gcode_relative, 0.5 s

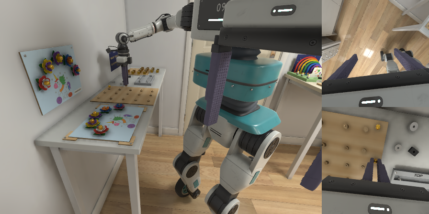R 256 -566 40, 0 0 -100, -62 -79 0, 13. L 385 275 217, 0 0 -100, 0 -100 0, 128. Base. Camera 586 353 352, -49 -75 -45, -84 54 2

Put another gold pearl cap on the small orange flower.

T1 G91 G1 X50.3 Y65.6 Z34.8 A-0.2 B-0.2 C-4.7 S7.0
